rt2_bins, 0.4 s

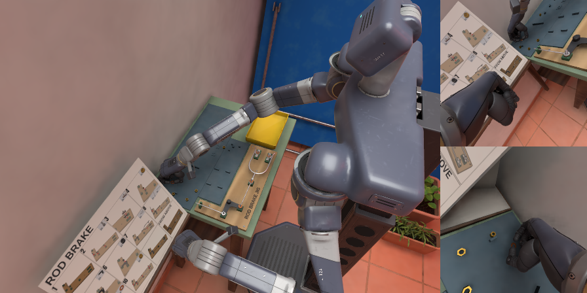R 579 101 -4, 1 1 -100, 89 46 2, 5, tips 17 32 106, 18 62 108, 6 43 75, -10 40 66, -22 39 59. L 361 338 66, -1 0 -100, -90 43 1, 0, tips 21 -44 80, 18 -47 124, 6 -44 74, -10 -40 66, -22 -39 60. Base. Camera 138 635 1005, 26 -59 -76, -92 -39 0

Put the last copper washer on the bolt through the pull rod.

0 128 128 128 128 128 128 255 128 130 128 128 125 128 128 128 128 128 128 128 128 128 128 128 128 128 128 128 128 255 128 128 128 128 128 128 128 128 128 128 128 128 128 128 128 128 128 128
